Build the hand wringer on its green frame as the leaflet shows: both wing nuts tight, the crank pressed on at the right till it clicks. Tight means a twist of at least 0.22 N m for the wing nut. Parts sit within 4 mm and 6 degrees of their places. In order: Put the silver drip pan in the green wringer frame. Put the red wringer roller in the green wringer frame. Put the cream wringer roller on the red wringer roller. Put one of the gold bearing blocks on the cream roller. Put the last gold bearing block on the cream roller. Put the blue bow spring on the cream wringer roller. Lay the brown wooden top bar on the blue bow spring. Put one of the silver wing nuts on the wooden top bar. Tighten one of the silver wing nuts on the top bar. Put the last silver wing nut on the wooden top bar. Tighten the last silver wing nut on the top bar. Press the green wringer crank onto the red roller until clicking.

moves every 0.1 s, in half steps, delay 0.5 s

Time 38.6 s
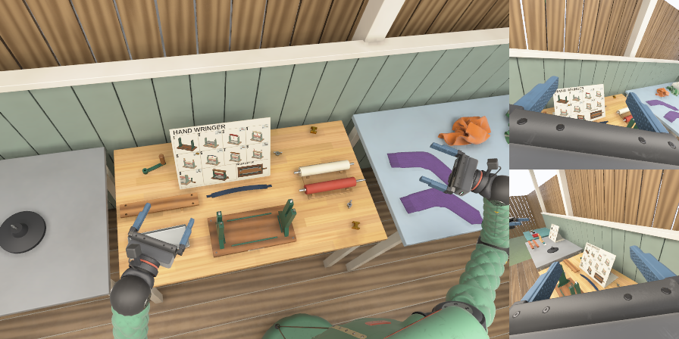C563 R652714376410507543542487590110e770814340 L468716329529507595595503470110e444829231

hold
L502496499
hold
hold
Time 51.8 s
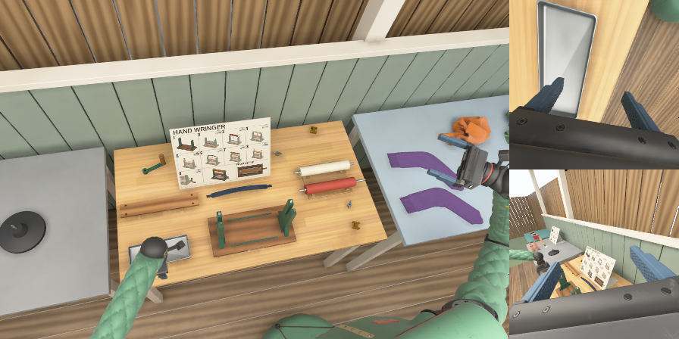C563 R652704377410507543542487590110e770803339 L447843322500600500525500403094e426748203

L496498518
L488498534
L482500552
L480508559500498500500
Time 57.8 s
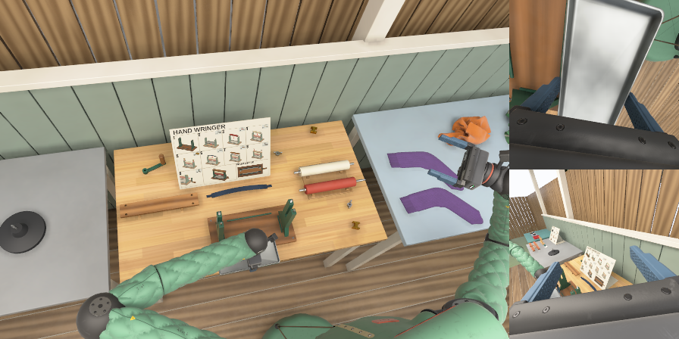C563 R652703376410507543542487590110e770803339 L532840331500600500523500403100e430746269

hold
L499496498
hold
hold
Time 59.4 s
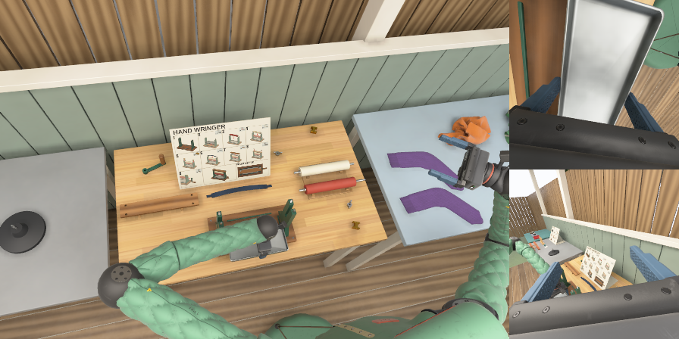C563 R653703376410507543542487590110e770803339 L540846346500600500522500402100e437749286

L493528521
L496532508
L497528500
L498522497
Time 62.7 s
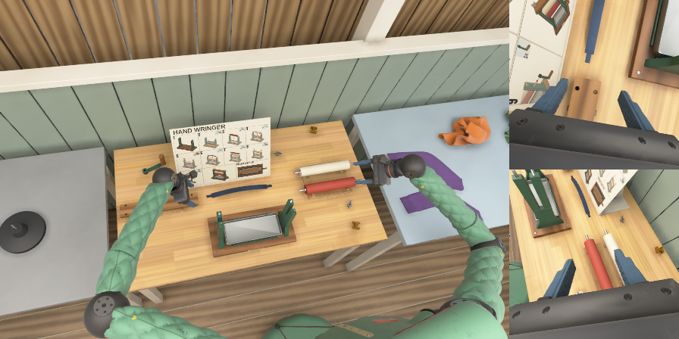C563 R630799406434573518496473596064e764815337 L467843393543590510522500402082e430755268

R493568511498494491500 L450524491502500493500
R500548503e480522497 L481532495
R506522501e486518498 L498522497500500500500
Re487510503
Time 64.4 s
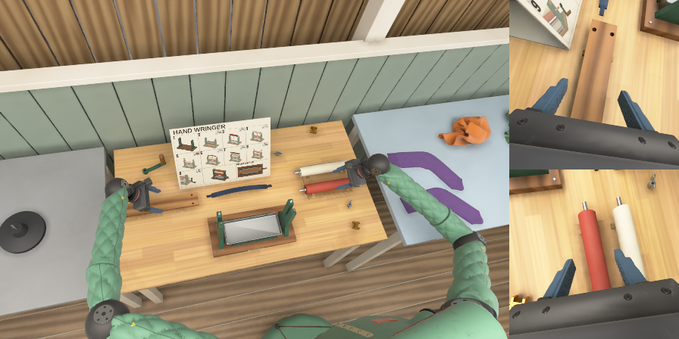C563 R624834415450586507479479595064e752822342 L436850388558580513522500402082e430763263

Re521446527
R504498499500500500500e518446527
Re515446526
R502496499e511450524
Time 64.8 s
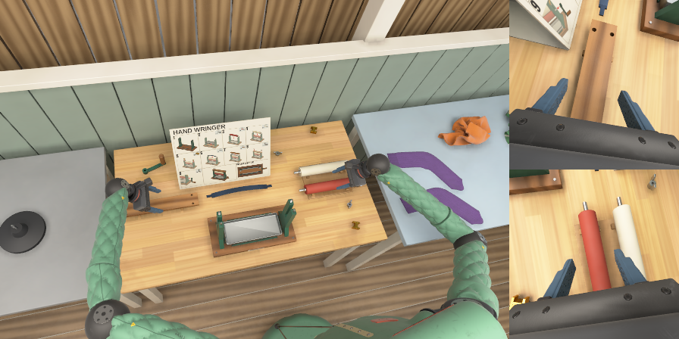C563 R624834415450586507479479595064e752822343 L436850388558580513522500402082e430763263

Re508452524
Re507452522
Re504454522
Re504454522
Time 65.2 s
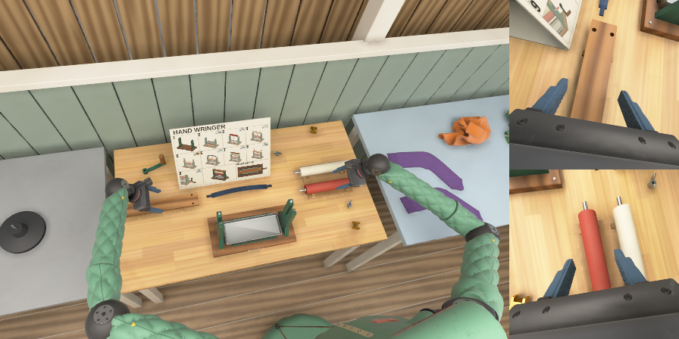C563 R624834415450586508478479595064e758810347 L436850388558580513522500402082e430763263

Re502454522
Re500456520
Re499456521
Re497460520
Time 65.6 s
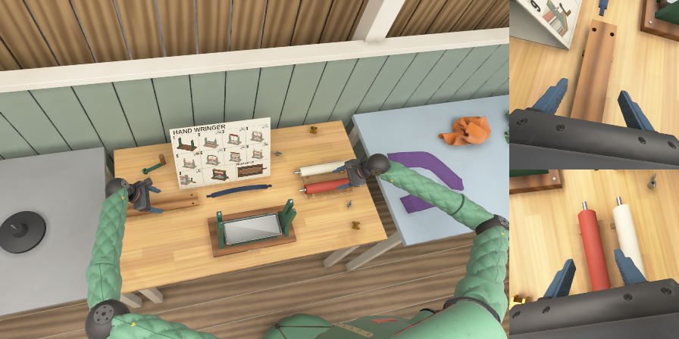C563 R624834415450586508478479595064e762798351 L436850388558580513522500402082e430763263

Re495462519
Re495458519 L502494499
Re493458521
Re492462519
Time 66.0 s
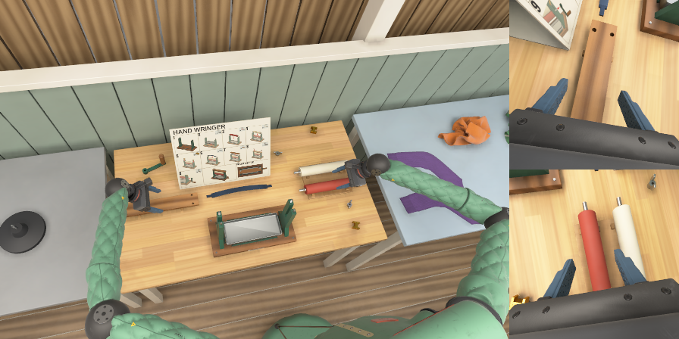C563 R624834415450586508479479595064e764787354 L436850388558580513522500402082e430763263

Re492460519
Re487462520
Re487460520
Re487458520
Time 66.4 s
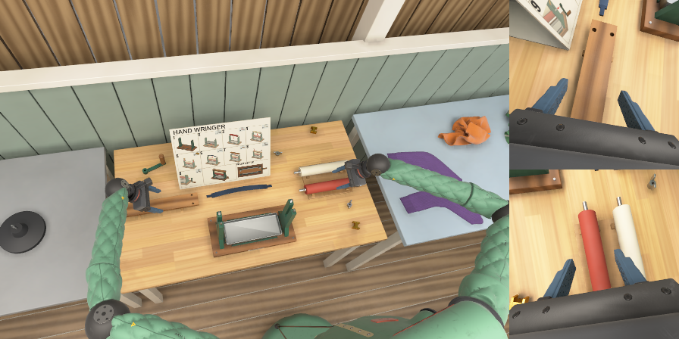C563 R624834415450586508478479595064e766777357 L436850388558580513522500402082e430763263

Re485462519
Re486462518
Re486458518
R503498498e482460519
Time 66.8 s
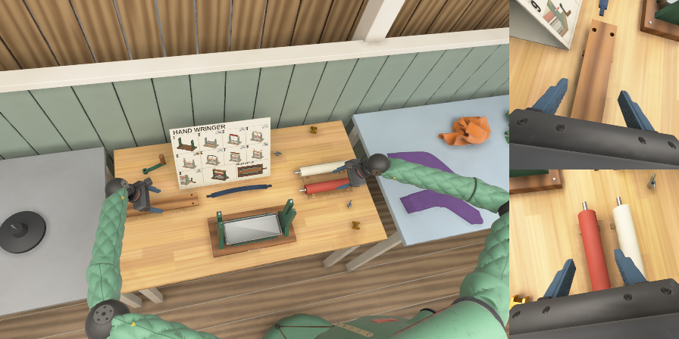C563 R624834415450586507479479595064e766768360 L436850388558580513522500402082e430763263

Re483458518
Re477462520
Re479456522
Re477456520 Le506508518
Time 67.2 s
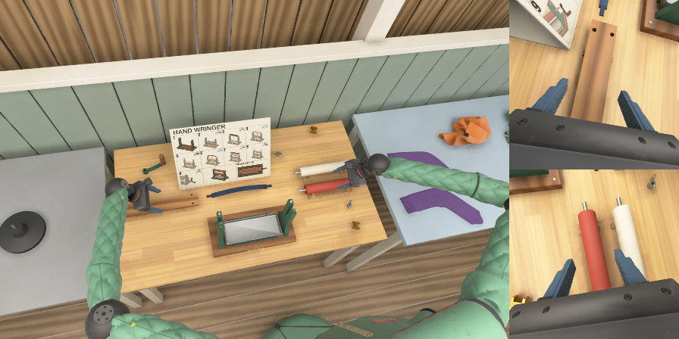C563 R624834415450586508479479595064e765758362 L436850388558580513522500402082e430763263

Re476456518
Re470456520
Re472456519
Re473456518
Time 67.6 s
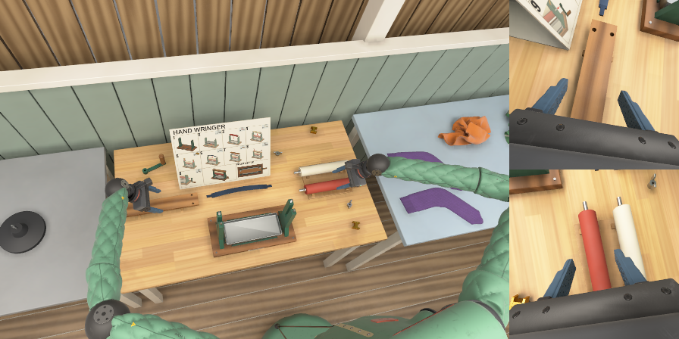C563 R624834415450586507478479595064e763749364 L436850388558580513522500402082e430763263

hold
hold
hold
hold
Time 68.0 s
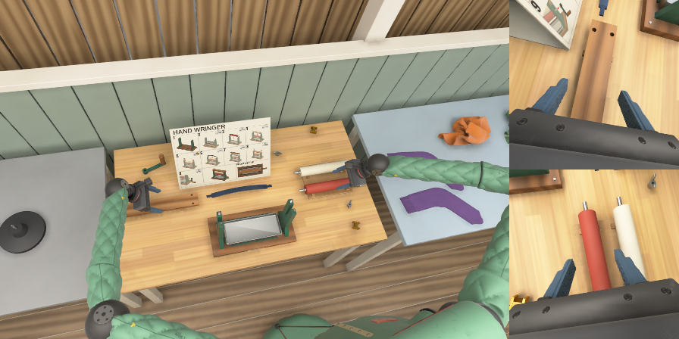C563 R624834415450586507479479595064e760738367 L436850388558580513522500402082e429763263

hold
R503516500
R502534503
R502554506e481542517
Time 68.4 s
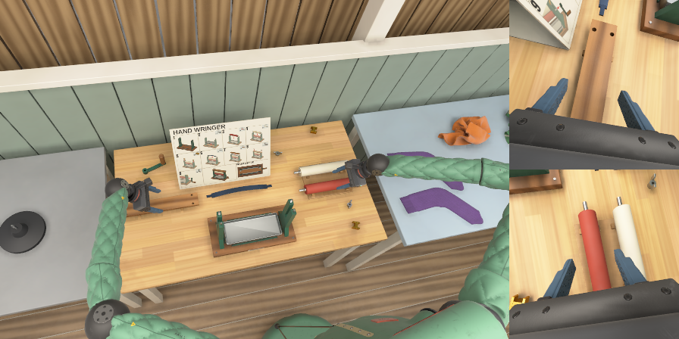C563 R624834415450586507478479595064e758732368 L436850388558580513522500402082e430763263

R501564507e479554519
R501564507
R501552507
R501544504
R501532504
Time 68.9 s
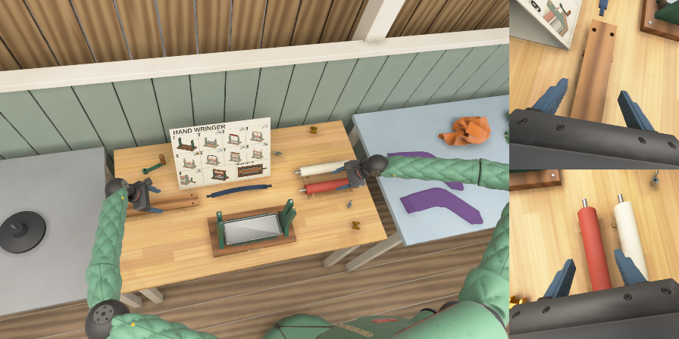C563 R624838416450586507478479595064e757734369 L436850388558580513522500402082e430763263

R502524506
R502522503
R501512502
hold
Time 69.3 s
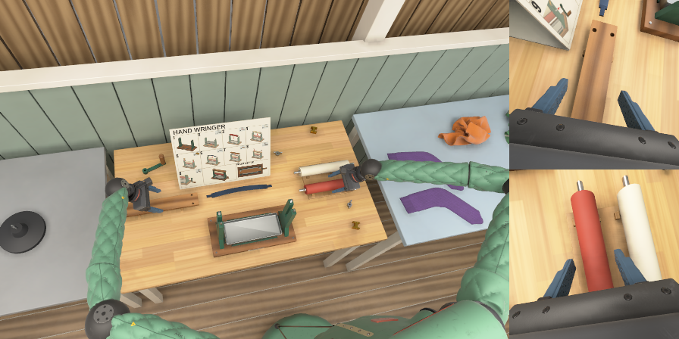C563 R624851418450586507478480595064e755743371 L436850388558580513522500402082e430763263

hold
R503498498500500500466
hold
R502498499
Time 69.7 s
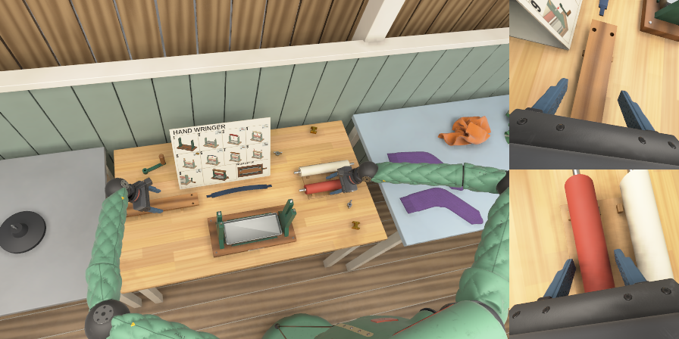C563 R623858419450586507478479595064e753746373 L436850388558580513522500402082e430763263

hold
hold
hold
hold
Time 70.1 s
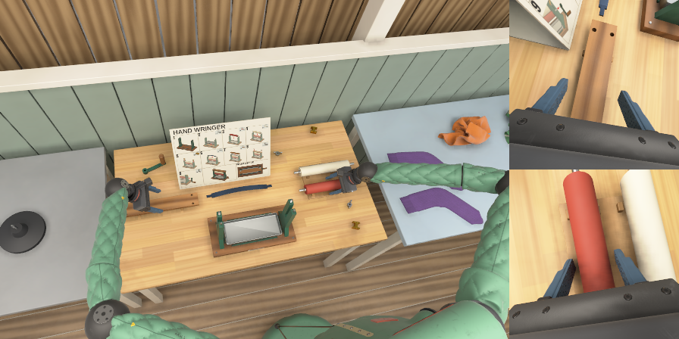C563 R623858419450586507478479595058e752747373 L436850388558580513522500402082e430763263

R500476497
R496452495e495480504 Le506508518
R488424491
R481408485
R470404478
R458406472e477464513
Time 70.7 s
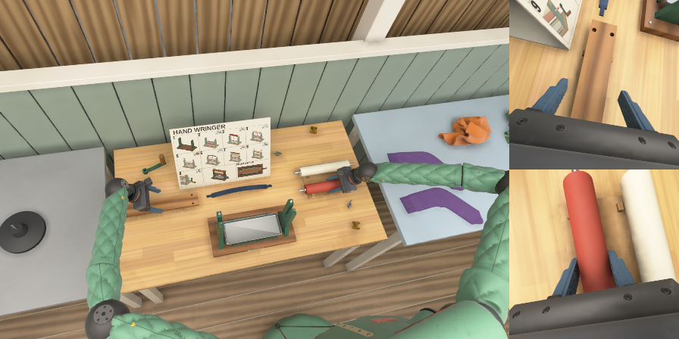C563 R623858419450586507478480595046e752747373 L436850388558580513522500402082e430763263

R453408468e468460517
R450406468500500500500e468460517
R447402465e465462517
R447402465e467462516
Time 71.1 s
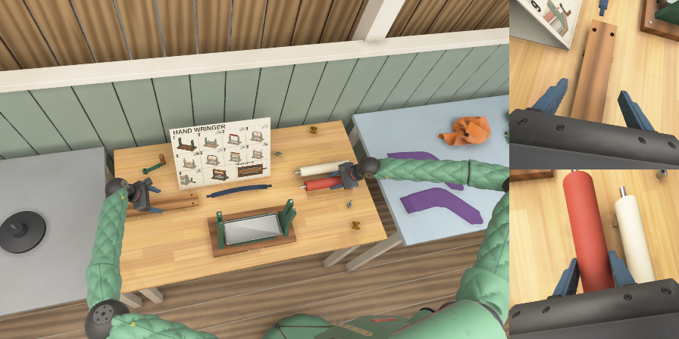C563 R620843417451587507478480595046e754741372 L436850388558580513522500402082e429763263

R449404464e464458515
R446408463e456460519
R441412460e450460521
R436422456e440462524
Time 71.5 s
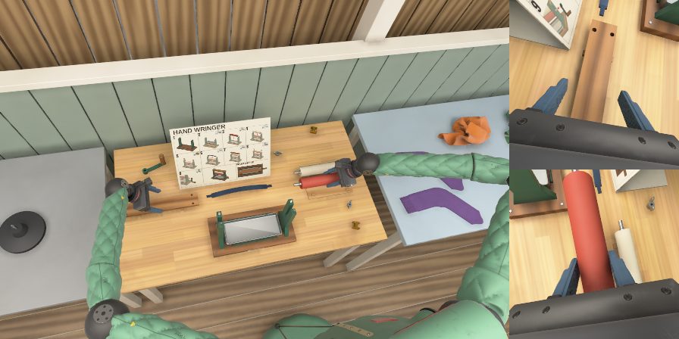C563 R609825411451587508479480596046e751731373 L436850388558580513522500402082e429763263

R429428454e431462525
R424436450e422464527
R421448447e418466528
R417458445e411468528
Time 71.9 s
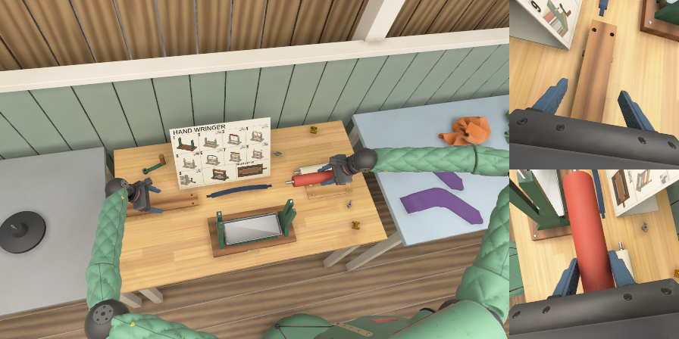C563 R597805403451587508479480596046e744721375 L436849388558580513522500402082e429763263

R415468442e401476529
R412478439e392482528
R410486439e388486526
R411490440e386492522
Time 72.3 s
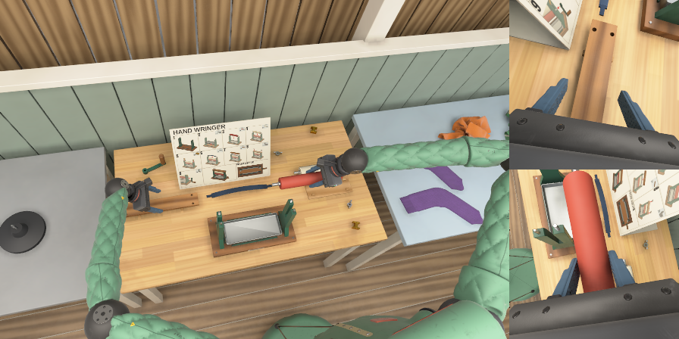C563 R581792393451587507479480596046e732712380 L436850388558580513522500402082e429763263

R412492442e385496518
R412494442e387496514
R418506442e387506511
R428522449e397518511
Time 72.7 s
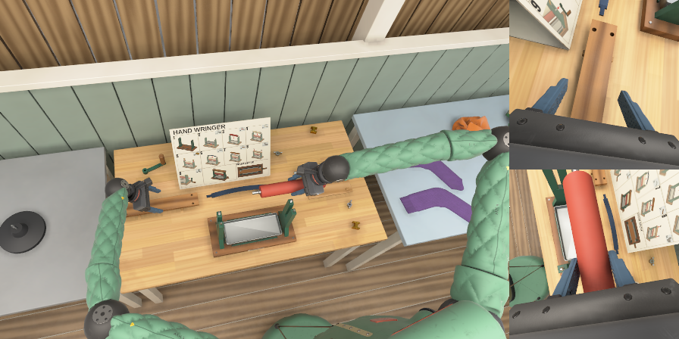C563 R561787382451587508479480596046e712704385 L436850388558580513522500402082e429763263

R460548471e430538514
R489564489e458550515
R507560499e477548513
R508542501e486540511
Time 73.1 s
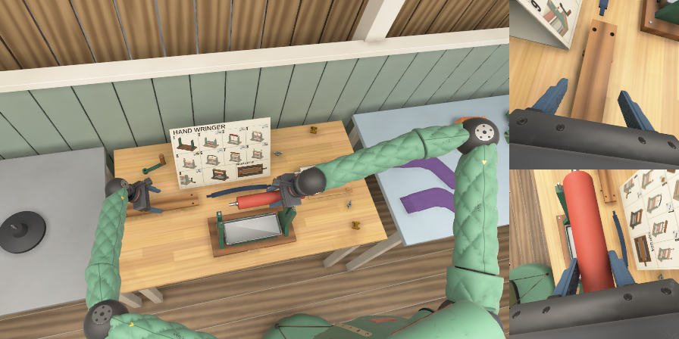C563 R541788369451587507479480596046e689700388 L436850388558580513522500402082e429763263

R506518498e488526507
R505504496e487514503
R503494498
hold
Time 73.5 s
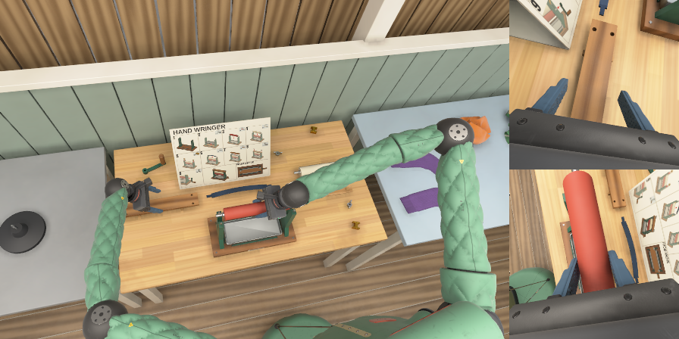C563 R532800364451587507478480596046e674705391 L436850388558580513522500402082e429763263

R504494499
R506506501501502502500
R507518499
R506520498
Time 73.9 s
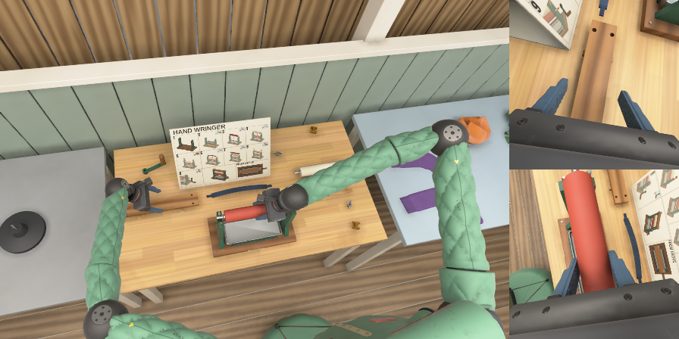C563 R533805364451587507478480595046e673709392 L436850388558580513522500402082e429762263

R505516496
R503512498
R503512498e484516502
R503522498e482522503
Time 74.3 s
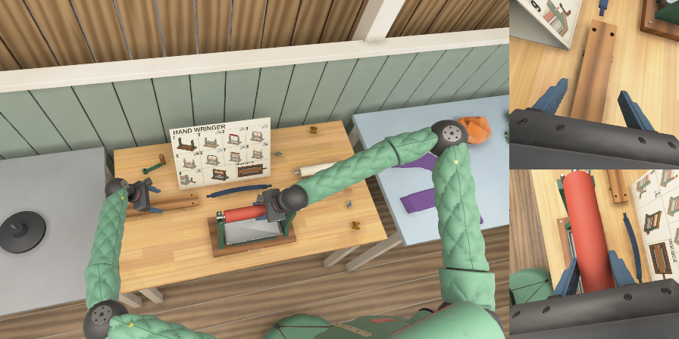C563 R533806365451587508479479596046e673710392 L436850388558580513522500402082e429763263

R503534498e485534507
R504546499e483544508
R504548499e483550508
R506550498e482546506
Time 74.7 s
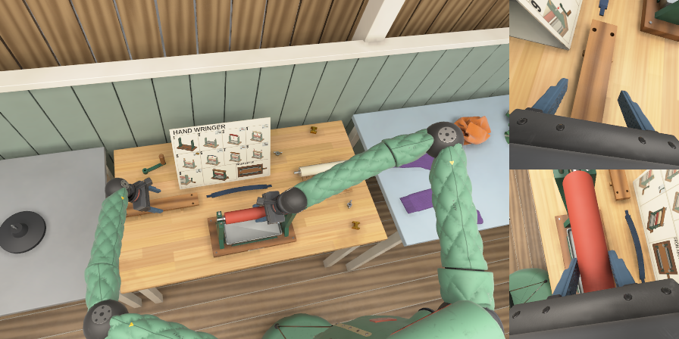C563 R533811365451587508479479595046e673714393 L436850388558580513522500402082e429763263

R506550498
R505540496
R503530498
R503518498
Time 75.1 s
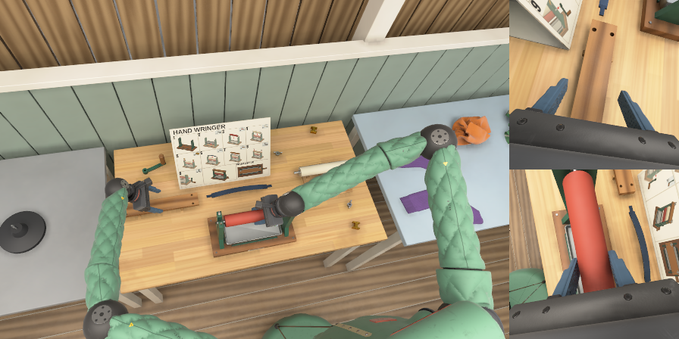C563 R533820365450587508479479595046e671719394 L436850388558580513522500402082e429762263

R503510498
R503502498
hold
hold
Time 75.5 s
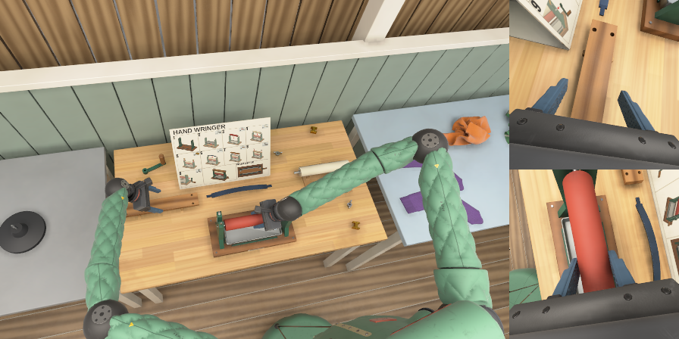C563 R533831364451587508479479595046e669728395 L436850388558580513522500402082e429763263

hold
hold
hold
R504494495
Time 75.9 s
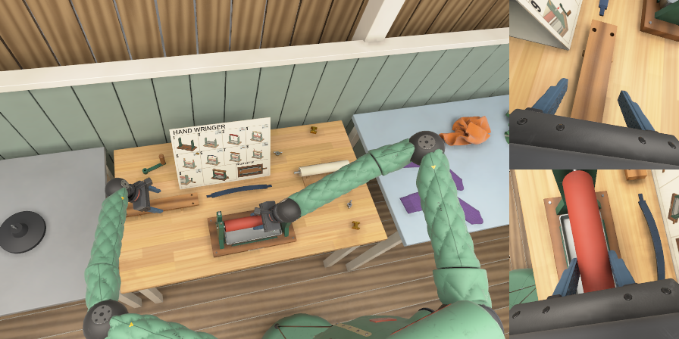C563 R533835365451587508479479595046e669731396 L436850388558580513522500402082e429762263

hold
hold
R503492498500500500500
hold
hold
hold
R503498498500500500521
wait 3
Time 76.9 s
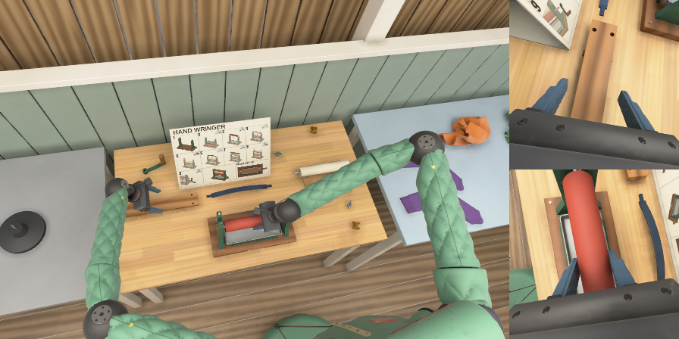C563 R533835364451587508478479595046e668731396 L436850388558580513522500402082e429763263

hold
R502482496500502500500
R503462490
R505438486e499462496
R506420488501500502497e505446494
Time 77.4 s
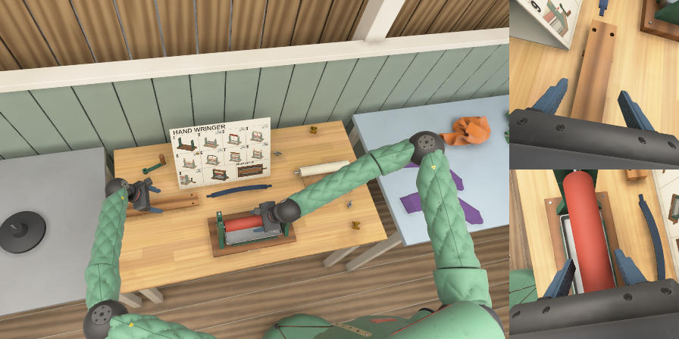C563 R533834364451587508478479595067e669731396 L436850388558580513522500402082e429763263

R504404489e504436489
R504398495e511436489
R510396503498500501500e519434485
R518396514
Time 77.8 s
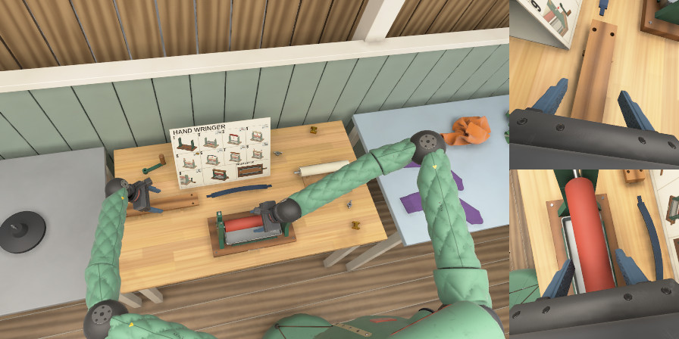C563 R533831363451587508479479596067e669729396 L436850388558580513522500402082e429763263

R537412532498498501500
R562440551498498501500
R577466564e592504495
R584486569500500503500e591514493
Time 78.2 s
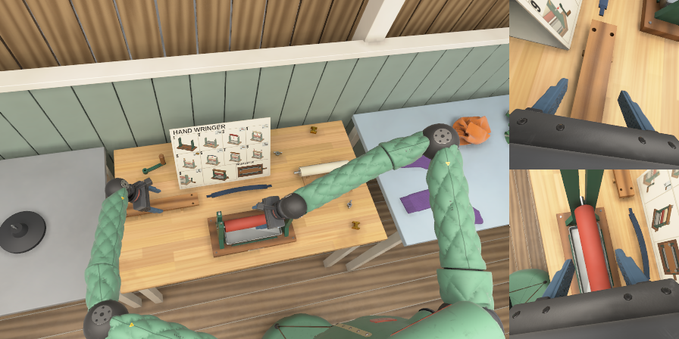C563 R534812362450586509480478595067e672716393 L436850388558580513522500402082e429763263

R582498570e588522493
R583500572e588526490
R582500570e584528488
R583502568498500501500e577532486
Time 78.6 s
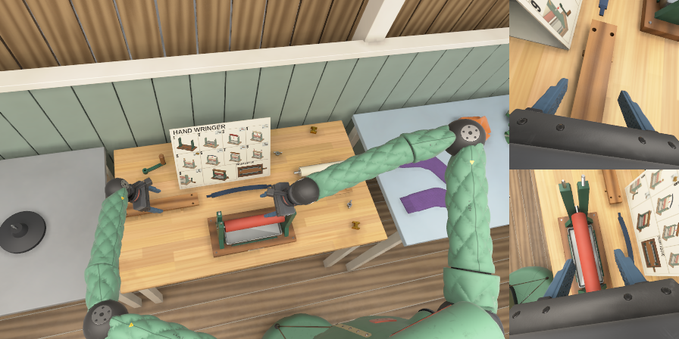C563 R541795368449586508479479595064e686705390 L436850388558580513522500402082e429763263

R583510568e575536485
R582518570e567538486
R582526570501498502500e565546485
R580534567e557548486
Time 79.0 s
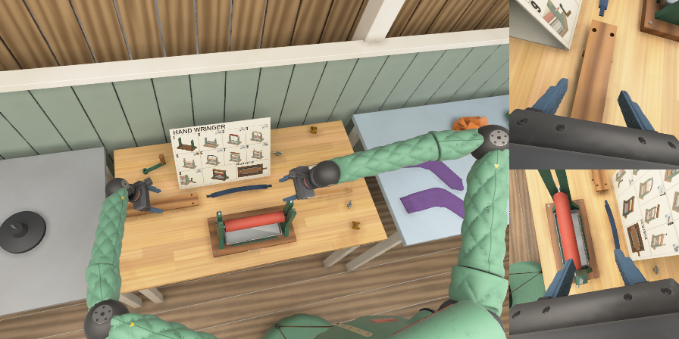C563 R559793384448585508479479596064e708708387 L436850388558580513522500402082e429763263

R576544565500500503500e549548488
R571548559
R571554559
R567562554
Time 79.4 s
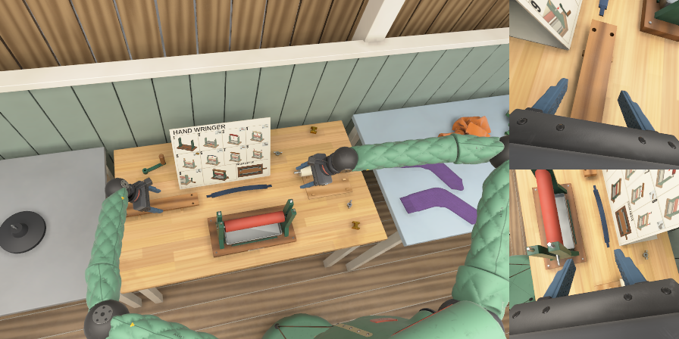C563 R576796399448585507479480596064e726713383 L436850388558580513522500402082e429763263

R563566552
R560568552500500503500e513548497
R560570552
R562574551
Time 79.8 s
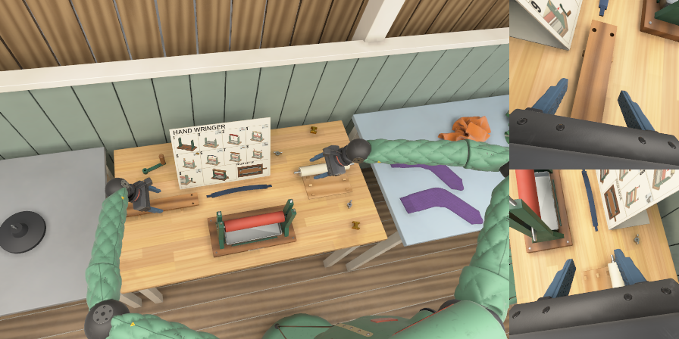C563 R592805413446584506479479595064e740723378 L436850388558580513522500402082e429763263

R554570544
R546570540500500500500
R528558529
R513548517e480532513
